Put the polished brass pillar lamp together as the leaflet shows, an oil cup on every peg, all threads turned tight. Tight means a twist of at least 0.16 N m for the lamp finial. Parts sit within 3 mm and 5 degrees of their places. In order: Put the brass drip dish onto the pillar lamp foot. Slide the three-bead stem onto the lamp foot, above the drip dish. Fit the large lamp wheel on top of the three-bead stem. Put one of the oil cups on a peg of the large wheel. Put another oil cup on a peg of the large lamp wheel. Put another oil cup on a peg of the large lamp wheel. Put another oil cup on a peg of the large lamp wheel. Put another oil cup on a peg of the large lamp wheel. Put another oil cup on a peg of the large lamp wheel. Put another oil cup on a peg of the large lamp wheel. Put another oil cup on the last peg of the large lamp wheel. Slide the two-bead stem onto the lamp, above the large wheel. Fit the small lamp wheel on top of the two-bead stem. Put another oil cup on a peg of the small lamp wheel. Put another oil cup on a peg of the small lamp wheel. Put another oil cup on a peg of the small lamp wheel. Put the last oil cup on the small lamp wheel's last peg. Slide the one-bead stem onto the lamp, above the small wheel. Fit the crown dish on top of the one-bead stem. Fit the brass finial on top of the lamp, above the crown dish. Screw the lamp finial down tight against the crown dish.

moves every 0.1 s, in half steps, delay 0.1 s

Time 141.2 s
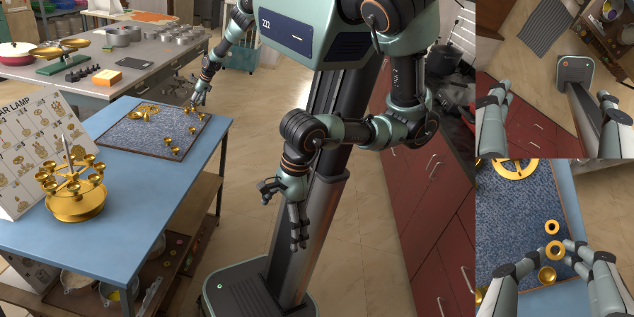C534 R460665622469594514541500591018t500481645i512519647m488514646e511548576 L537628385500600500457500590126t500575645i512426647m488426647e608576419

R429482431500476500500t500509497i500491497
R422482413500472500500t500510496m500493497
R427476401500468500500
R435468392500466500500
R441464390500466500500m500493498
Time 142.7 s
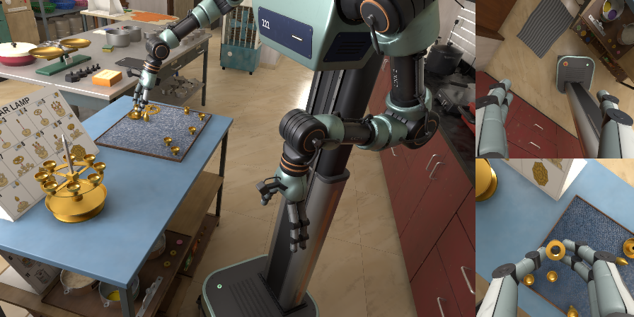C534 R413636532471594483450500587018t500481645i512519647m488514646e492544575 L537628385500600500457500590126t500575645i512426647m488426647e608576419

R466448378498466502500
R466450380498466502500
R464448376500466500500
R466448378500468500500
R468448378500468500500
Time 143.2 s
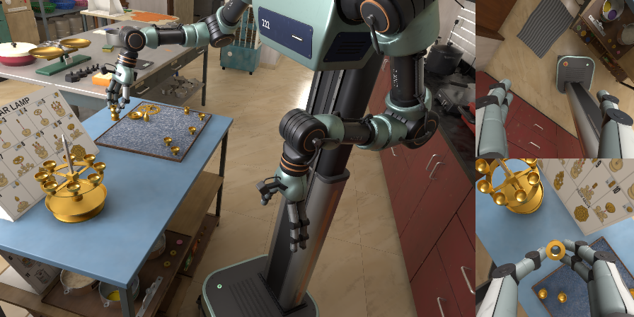C534 R403623499477594474425500567018t500481645i512519647m488514646e486569552 L537628385500600500457500590126t500575645i512426647m488426647e608576420

R468446378500466500500
R468446380500466500500
R468448380500468500500
R470448382500468502500
R470450386500468502500
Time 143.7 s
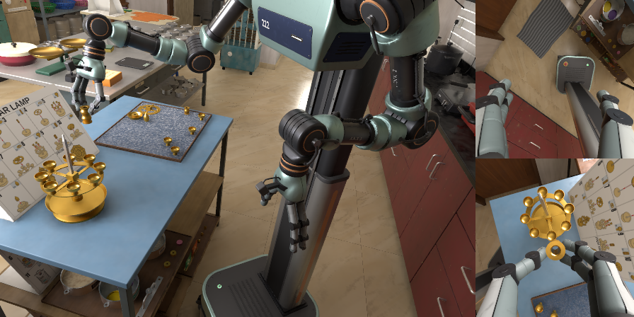C534 R394609465487594468408501539018t500481645i512519647m488514646e471577515 L537628384500600500457500590126t500575645i512426647m488426647e608576420

R478468409500474500500
R486490437500484500500
R494498470498492502500
R500498494
hold
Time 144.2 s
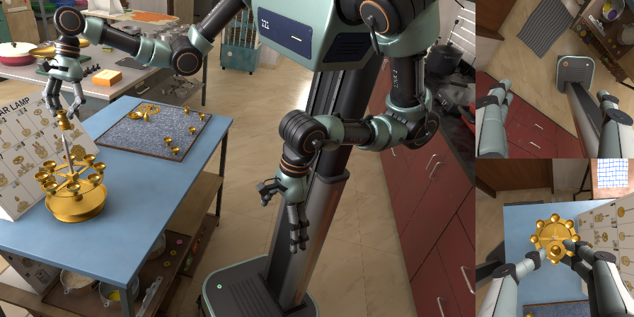C534 R390606450491594466403500526018t500481645i512519647m488514646e466573500 L537628384500600500457500590126t500575645i512426647m488426647e608576419

hold
hold
hold
R504498502
hold
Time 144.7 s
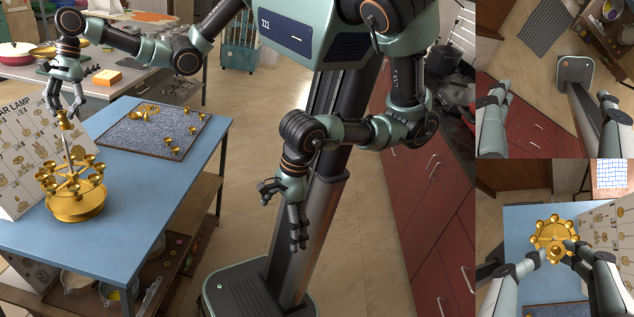C534 R390606450491594466403500526018t500481645i512519647m488514646e466574500 L537628384500600500457500590126t500575645i512426647m488426647e608576419

hold
hold
hold
hold
R501500484504500500500
R500506470508500501500
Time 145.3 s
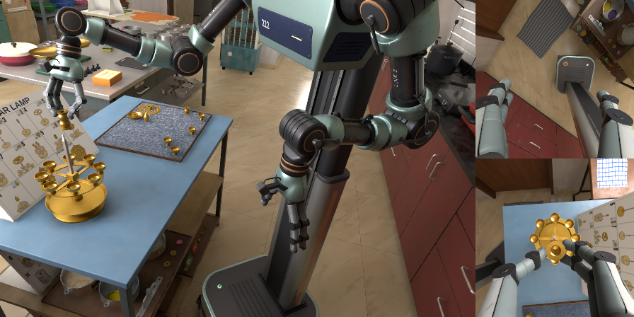C534 R390606451491594467404500526018t500481645i512519647m488514646e466573498 L537628384500600500457500590126t500575645i512426647m488426647e608576419

R500512472
R501516486504500502500t500509497i500490496
R504520496502500502500
R502522502
R502526502
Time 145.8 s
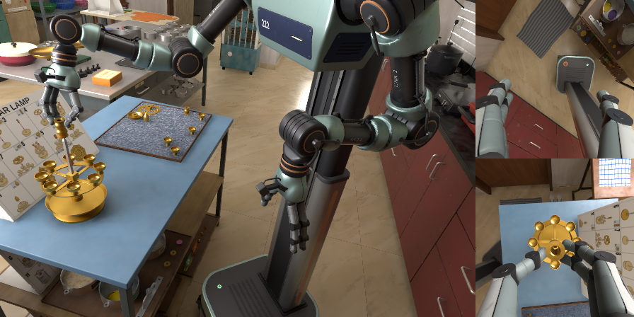C534 R390611446490595471403498526018t500481645i512518646m488513646e467574494 L537628384500600500457500590126t500575645i512426647m488426647e608576419

R502528500
R504546500
R502564500
R502576500
R502578502
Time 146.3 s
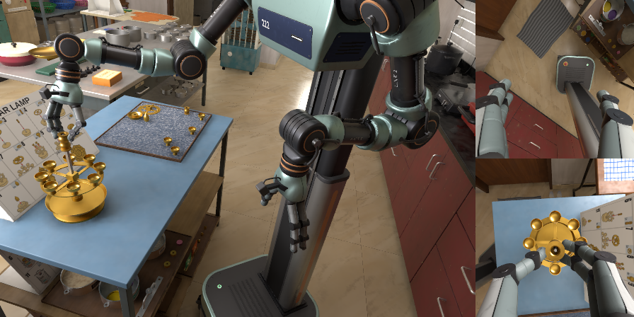C534 R390625446490595471403498526018t500481645i512518646m488513646e469575494 L537628384500600500457500590126t500575645i512426647m488426647e608576419

R504572502
R502560502
R502538502
R502518500
R502504500
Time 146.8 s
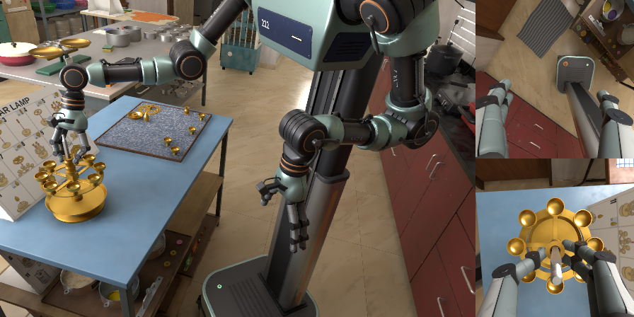C534 R390642446490595471403498526018t500481645i512518646m488513646e469574492 L537628384500600500457500590126t500575645i512426647m488426647e608576419

hold
hold
R502498502
Rt500508498i500493498m500495498
R502498502500498500500t500503499i500498499m500498499
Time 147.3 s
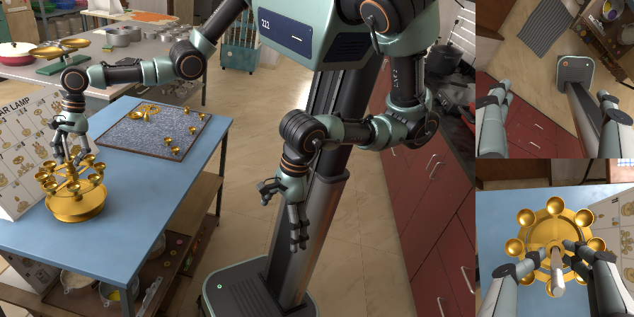C534 R390642446490595471403498526018t500481645i512518646m488513646e469574492 L537628384500600500457500590126t500575645i512426647m488426647e608576419

R502498500500496500500t500499500i500501500m500501500
R502498500500496500500t500498500i500502500m500502500
R502492502t500497500i500503500m500503500
R502466506500504500500t500496500i500504500m500504500
R503444516502512498500t500494500i500507500m500511500
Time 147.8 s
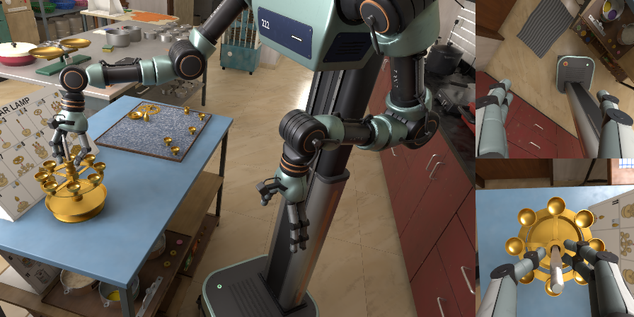C534 R389639446490595470403498525025t500477646i512522646m488517646e469575493 L537628384500600500457500590126t500575645i512426647m488426647e608576419

R501448552508524495500t500495500i500505500
R498462588511538491500
R498472614515550489500
R496474627517554489500
R497474633517556489500
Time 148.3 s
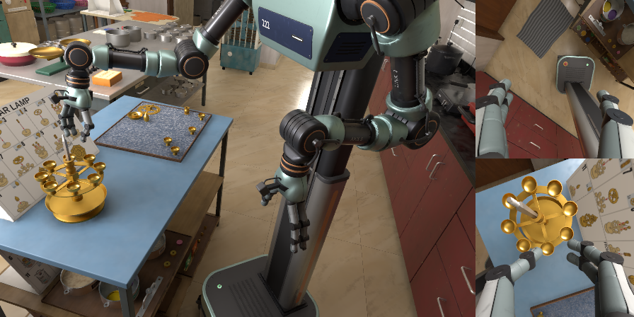C534 R389629471489598486419500559037t500472646i512527646m488526646e470577507 L537628384500600500457500590126t500575645i512426647m488426647e608576419

R499474628518558493500
R501474628520558495500
R501474630520558497500
R503474630520558499500
R505474630520558501500
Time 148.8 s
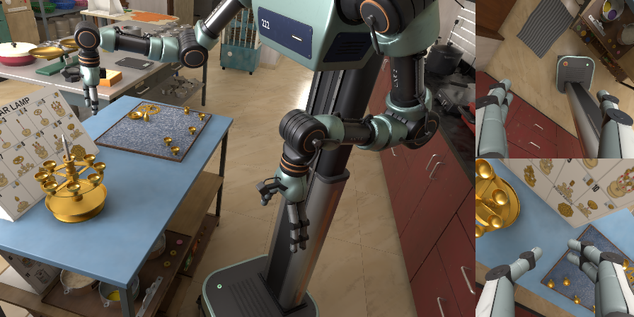C534 R388623507492599508462489592037t500472646i512527646m488526646e469573526 L537628384500600500457500590126t500575645i512426647m488426647e608576419

R505474628518558503500
R507474628518556505500
R509474628521556509500
R511474628521556511500
R513474627521556511500
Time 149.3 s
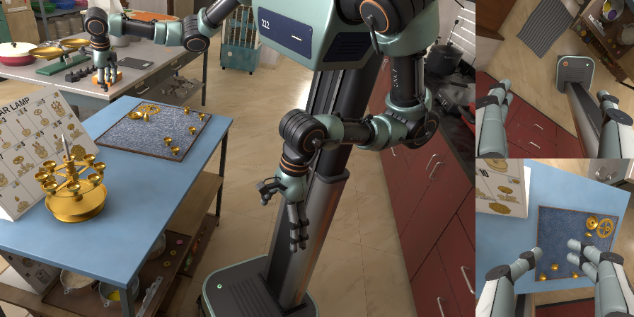C534 R390616544496596529516472595037t500472646i512527646m488526646e469564545 L537628385500600500457500590126t500575645i512426647m488426647e608576419

R514474625523554512500
R517474627523554516500
R518474625523552518500
R520474625523552518500
R521474627523552520500
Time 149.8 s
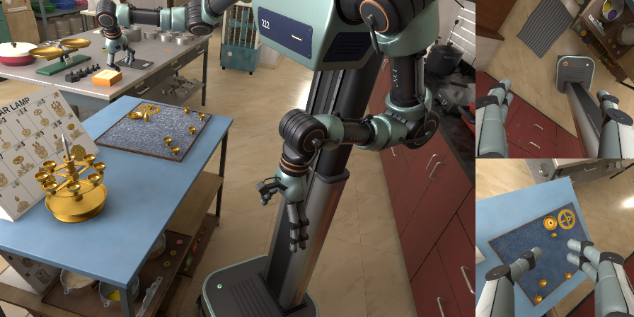C534 R394609580503587549565461565037t500472646i512527646m488526646e471553558 L537628385500600500457500590126t500575645i512426647m488426647e608576419

R520474623524550522500
R522474625526550524500
R523474627528548528500
R522474621526546528500
R521478605522538525500
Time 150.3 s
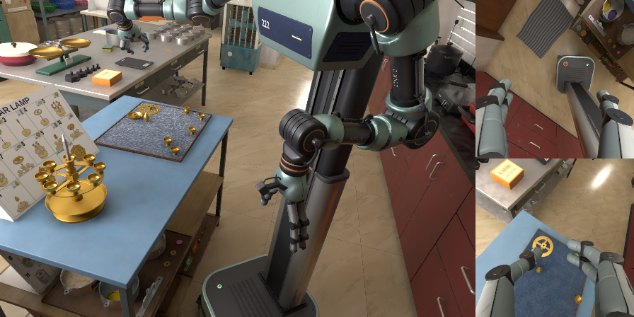C534 R399603615511576565594471519037t500472646i512527646m488526646e470546562 L537628385500600500457500590126t500575645i512426647m488426647e608576419

R516482583519528519500
R509488544513516511500
R505496510
hold
hold
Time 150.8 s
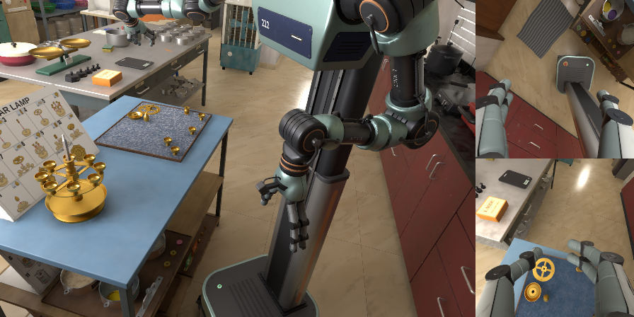C534 R402601627513571570598479503037t500472646i512527646m488526646e468544561 L537628384500600500457500590126t500575645i512426647m488426647e608576419

hold
R502498498
R502500498 L502500500
R502504498e498508498 L502506498e498506502
R502512498e498516500 L502516498e500516500
R502522498e500526500 L502526498e500526502
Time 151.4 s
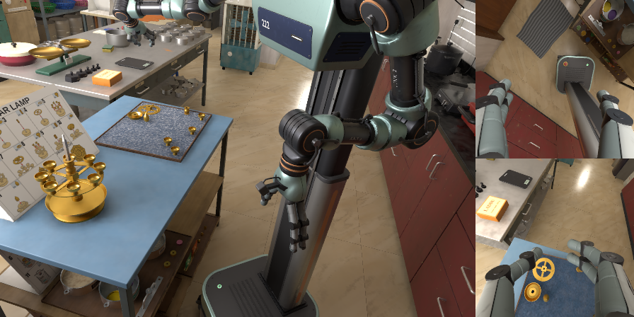C534 R401603627513571570598478503037t500472646i512527646m488526646e468546561 L537630385500600500457500590126t500575645i512426647m488426647e608578419

R504530498e500534500 L502532498e498534502
R504538498e498540498 L504538500e500538502
R502544500e496544494 L504546500e500540502
R502546500e495544492 L502550498e500540502
R502542498e498540496 L502544498e498540502
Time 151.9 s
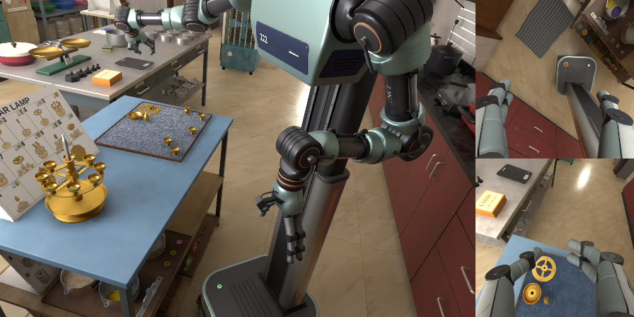C534 R401613627514571570598478503037t500472646i512527646m488526646e467557560 L537641385500600500457500590126t500575645i512426647m488426647e608588419

R502536498e500540500 L502538498e498540502
R504534500e500538502 L502536500e498540504
R504536500e500540500 L502540500e498540502
R502534500e500538500 L504536500e500540502
R502536498e500540500 L504538498e500542502
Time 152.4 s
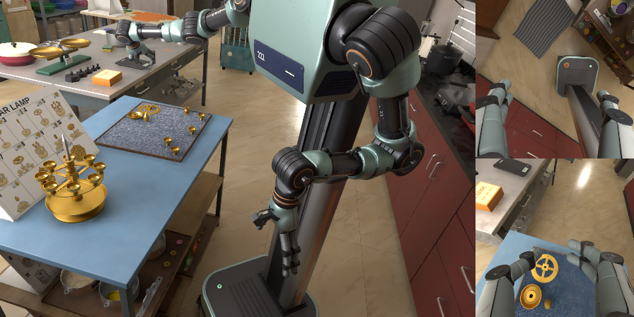C534 R401625627513571570598478503037t500472646i512527646m488526646e467569560 L537652385500600500457500590126t500575645i512426647m488426647e608599419

R502538498e500540500 L502542498e498542502
R504538498e500540500 L502540498e498542502
R504538498e498540498 L502540498e498540502
R502536500e498538498 L502540500e498538502
R502536500e498538498 L502538500e498538502
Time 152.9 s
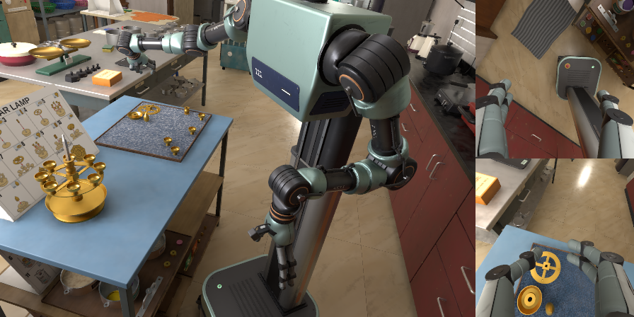C534 R401636627513571570598478503037t500472646i512527646m488526646e467580560 L537664384500600500457500590126t500575645i512426647m488426647e608610419

R502534498e500538500 L502536500e500540502
R504538498e500540500 L502538498e500542502
R504536500e500540500 L502538498e500540502
R502536500e498540498 L502540498e500540502
R502534500e500538500 L502538500e500540502
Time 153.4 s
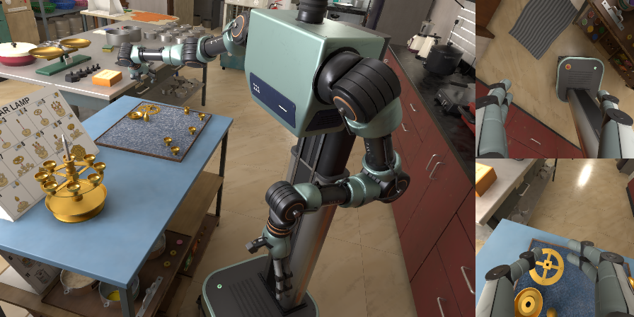C534 R401647627513571570598478503037t500472646i512527646m488526646e467591560 L537674385500600500457500590126t500575645i512426647m488426647e608621419

R502534498e500538502 L502536500e500540502
R504538498e500542500 L502540500e500540502
R502536498e500540500 L502538498e500540502
R502536500e498540500 L502540498e500540502
R502538500e498540498 L502540498e500540502
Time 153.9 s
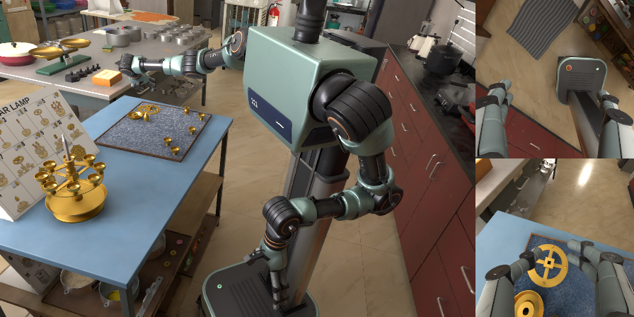C534 R401658627513571570598478503037t500472646i512527646m488526646e467602560 L537685385500600500457500590126t500575645i512426647m488426647e608632419

R502536500e500540500 L502538500e500540502
R504538498e500542500 L502540500e500542502
R504534498e500540502 L502536500e498540502
R502528498e502536504 L502530498e498540502
R502516500e502526506 L502520498e498532500
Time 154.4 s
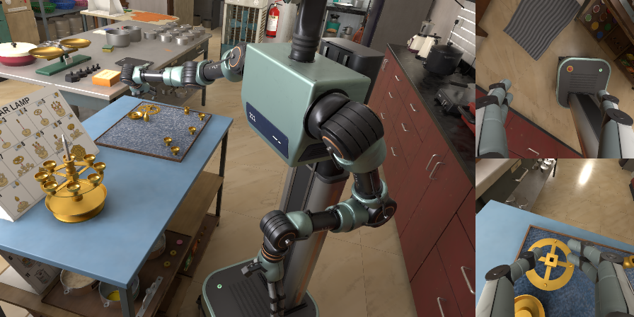C534 R402669627513571570598478503037t500472646i512527646m488526646e467612560 L537696385500600500457500590126t500575645i512426647m488426647e608643419

R502510500e500516502 L502512498e498520502
hold
hold
R506510498t500502500i500499500m500499500
R508522495t500503499 L502502500
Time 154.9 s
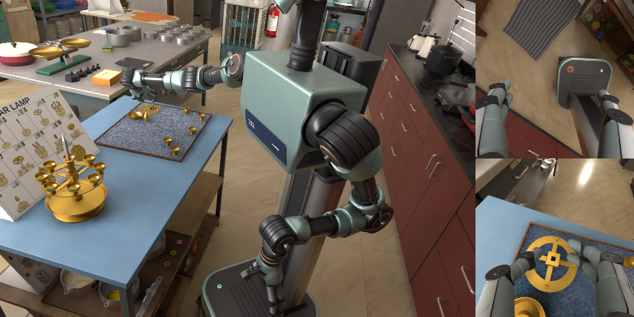C534 R402671627513571570598478503037t500473646i512527646m488526646e468615561 L537698384500600500457500590126t500575645i512426647m488426647e608646419

R508526497t500509498i500494499m500494499
R506524498t500502500i500499500m500499500
R504520498498500500500t500507498i500495499m500495499
R502516498t500497501i500499501m500500501
R502508498
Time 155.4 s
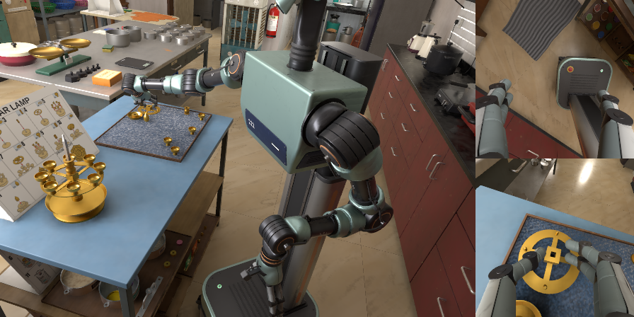C534 R402678627513571569598478503026t500479644i512523646m488522646e466617558 L537698385500600500457500590126t500575645i512426647m488426647e608646419

hold
hold
R502496500
Rt500507500m500491500
Rm500484495
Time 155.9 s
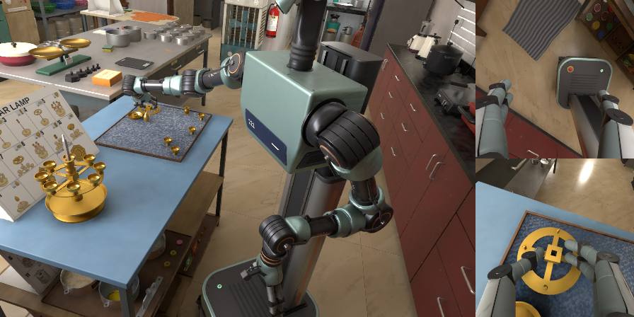C534 R402679627514571569598478503028t500477646i512523647m488522647e466617558 L537698385500600500457500590126t500575645i512426647m488426647e608646419

Rm500484494
Rt500506500m500484494
Rt500509499m500484493
Rt500512497
Rt500515495
Rt500517493
Rt500518492
Rt500519491
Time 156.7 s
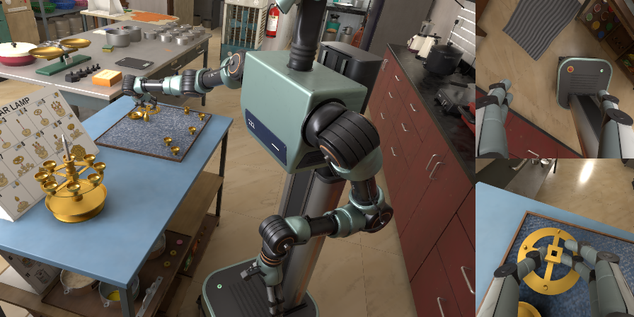C534 R402679627513571569598478504020t500481646i512523647m488515645e466617558 L537698385500600500457500590126t500575645i512426647m488426647e608646419

hold
hold
hold
hold
hold
R504494500
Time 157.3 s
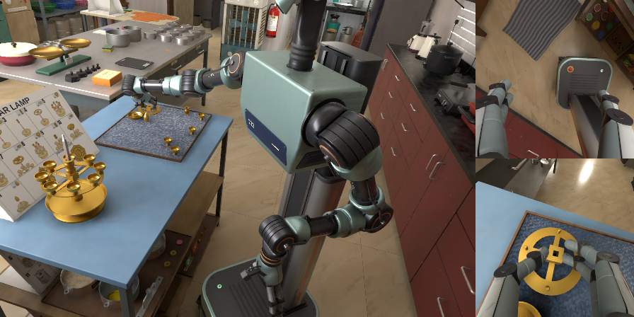C534 R402679627514571569598478503019t500483645i512523647m488516645e466617557 L537698385500600500457500590126t500575645i512426647m488426647e608646419

hold
hold
hold
R502494500 L502498498
R502488500e500492500 L502492498e500492500
R502478500e500482498 L502482500e500482502
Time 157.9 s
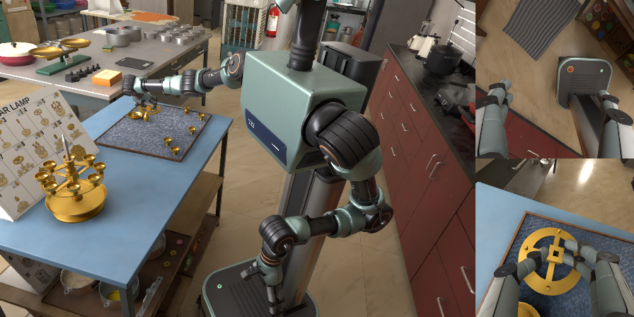C534 R403678627514571569598478503019t500484645i512523647m488517646e466617558 L537698384500600500457500590126t500575645i512426647m488426647e608645419

R502470498e500474498 L502474500e500472502
R502462498e500468498 L504466498e500466502
R504454498e502462502 L504460498e498462502
R504446498e504458504 L502454500e498460504
R502442498e502454506 L502448500e496458502
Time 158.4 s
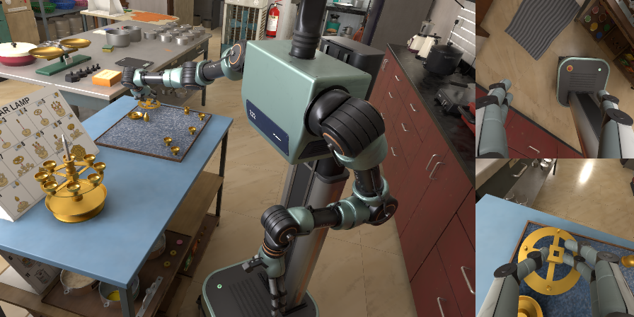C534 R402667627513571569598478503019t500484645i512523647m488517646e467607559 L537687385500600500457500590126t500575645i512426647m488426647e608636419

R504450498e502458502 L502452498e498460502
R504456498e500460500 L502458498e498460502
R502456498e498460498 L502460498e498458502
R502454498e498460498 L502460498e498460502
R502456498e498460498 L502462498e498460502
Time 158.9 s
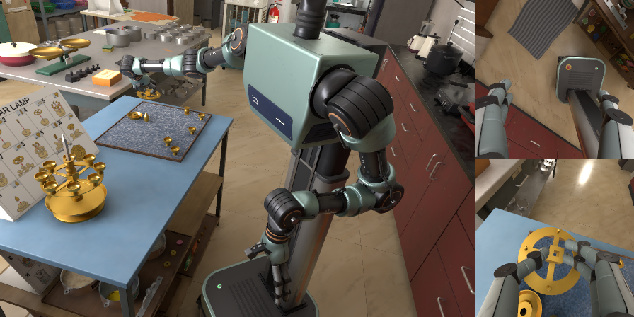C534 R402655627514571569598478503019t500484645i512523647m488517646e467595559 L537675385500600500457500590126t500575645i512426647m488426647e608625419

R504456500e500460500 L502460498e498460502
R504456498e500460498 L504460498e500458502
R504454498e500460500 L504458498e498458504
R502454498e498460498 L502458500e498458504
R502452498e500458500 L502456500e498460504
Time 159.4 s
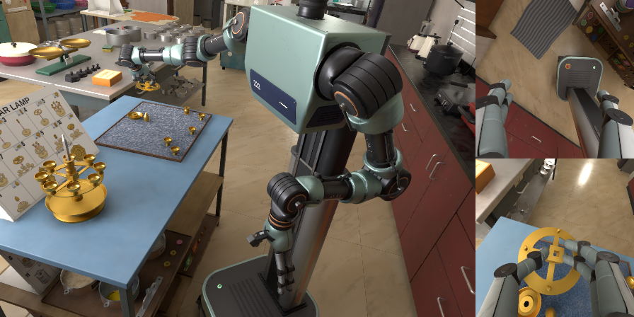C534 R402644627513571569598478503019t500484645i512523647m488517646e467584559 L537664385500600500457500590126t500575645i512426647m488426647e608613419

R504456498e500460500 L502460498e498460502
R504458500e498462498 L504462498e498460502
R504458498e498462496 L504462498e498460502
R502456498e498460498 L502460498e498460502
R502454498e500460500 L502460498e498460504
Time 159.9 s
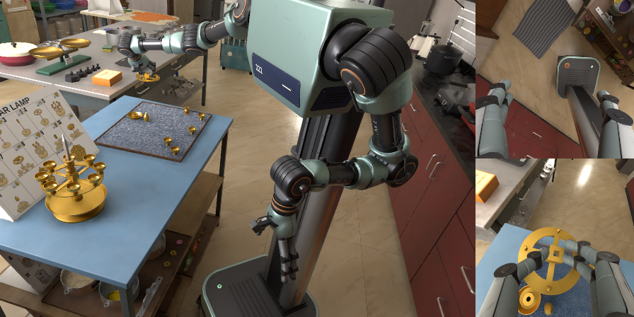C534 R402633627514571569598478503019t500484645i512523647m488517646e467573559 L537653385500600500457500590126t500575645i512426647m488426647e608602419

R504456498e500462498 L502462498e498460504
R504456498e500460500 L504460500e498460504
R504454498e500460500 L504458500e498460504
R504456498e498460498 L504460498e498460502
R504458498e498462496 L502462498e498460502
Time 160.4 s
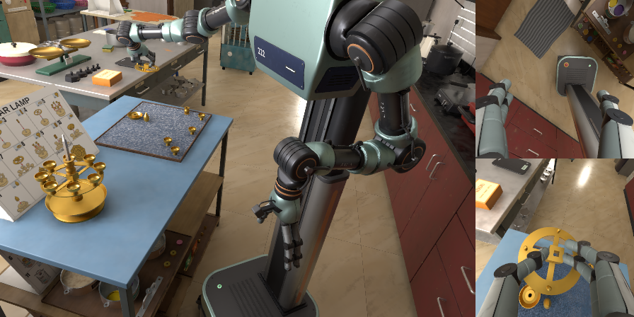C534 R402621627514571569598478503019t500484645i512523647m488517646e467562559 L537641385500600500457500590126t500575645i512426647m488426647e608591419

R502454498e498460498 L502460498e498460502
R502456498e498460498 L502460498e498460502
R504456498e498460498 L504460498e498458502
R504460498e498462496 L504464498e500458504
R504464498e495464492 L504470498e500458504
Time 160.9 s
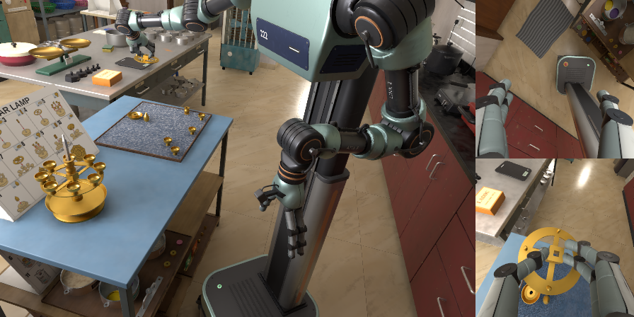C534 R402612627513571569598478503019t500484645i512523647m488517646e467551559 L537631385500600500457500590126t500575645i512426647m488426647e608580419

R504474498e496474494 L504478498e498470504
R504484500e498486496 L504488498e498486504
hold
hold
R482490471502486500500
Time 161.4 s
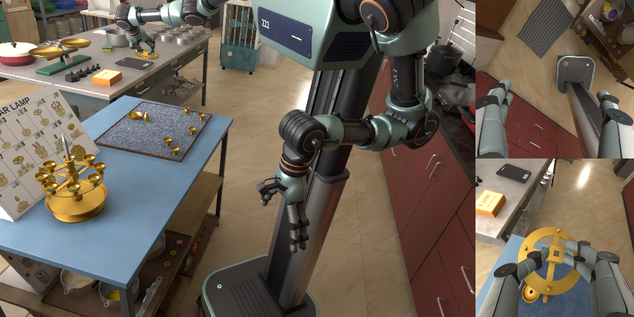C534 R402609627514571569598478503019t500484645i512523647m488517646e466548558 L537629385500600500457500590126t500575645i512426647m488426647e608576419

R460486443502472500500
R444486420500458500500 L504498498
R432486406500450500500 L502498498
R427486397500446500500
R429486397500446500500
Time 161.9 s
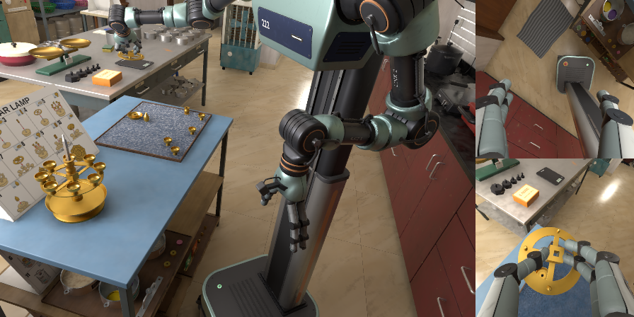C534 R385606605486571569588478541019t500484645i512523647m488517646e472552559 L537628385500600500457500590126t500575645i512426647m488426647e608576419

R433486396500444500500
R437486396498444500500
R441488392498442500500
R444486389500440502500
R450488383500438502500
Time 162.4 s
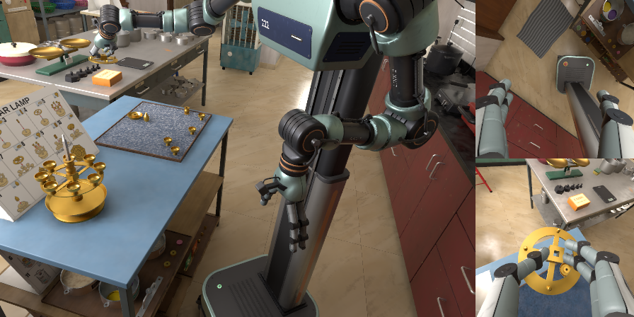C534 R366604575452571552554477581019t500484645i512523647m488518646e473557556 L537628385500600500457500590126t500575645i512426647m488426647e608576419

R460490382498438500500
R470492380498436500500
R478492377500434502500
R490494378500436502500
R500494382498438500500
